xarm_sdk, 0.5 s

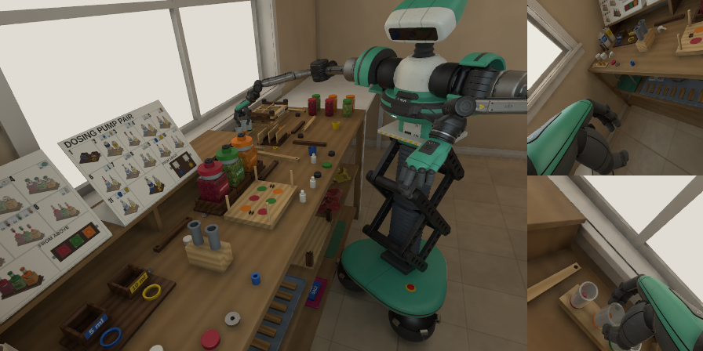R 396 -788 94, 0 0 -100, 74 -68 0, 29, tips 15 23 124, 24 66 125, 6 67 126, -10 40 62, -21 39 56. L 464 315 206, -1 0 -100, -100 1 1, 38, tips 15 -20 125, 24 -73 125, 7 -73 126, -10 -40 66, -21 -39 60. Base. Camera 1125 722 670, -42 -77 -48, -85 52 -10
right.set_servo_cartesian([395.9, -787.5, 94.0, 180.0, 0.3, 47.4])
right.set_gripper_position(255)
right.move_thumb(15.2, 22.9, 124.2)
right.move_index(23.6, 66.4, 125.3)
right.move_middle(6.2, 66.9, 125.6)
right.move_ring(-9.7, 40.0, 62.5)
right.move_little(-20.7, 39.2, 56.5)
left.set_servo_cartesian([464.5, 314.9, 206.1, 179.5, -0.2, -90.4])
left.set_gripper_position(338)
left.move_thumb(14.8, -20.0, 124.7)
left.move_index(24.0, -73.2, 125.1)
left.move_middle(6.6, -73.3, 125.7)
left.move_ring(-9.7, -40.0, 65.9)
left.move_little(-21.5, -39.3, 59.7)
base.move(0.0, 0.0, 0.0)

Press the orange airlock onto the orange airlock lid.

right.set_servo_cartesian([406.9, -765.2, 205.0, 179.9, 0.5, 53.5])
right.set_gripper_position(120)
right.move_thumb(17.1, 42.6, 119.3)
right.move_index(22.6, 58.7, 122.5)
right.move_middle(6.1, 57.0, 121.5)
right.move_ring(-9.6, 40.9, 57.0)
right.move_little(-21.1, 40.6, 52.5)
left.set_servo_cartesian([464.3, 315.4, 205.9, 179.5, -0.3, -90.4])
left.set_gripper_position(339)
left.move_thumb(14.7, -20.2, 124.7)
left.move_index(24.0, -73.6, 125.6)
left.move_middle(6.5, -72.9, 125.5)
left.move_ring(-9.7, -40.3, 66.2)
left.move_little(-21.3, -39.3, 59.7)
base.move(-0.1, -0.1, 0.0)
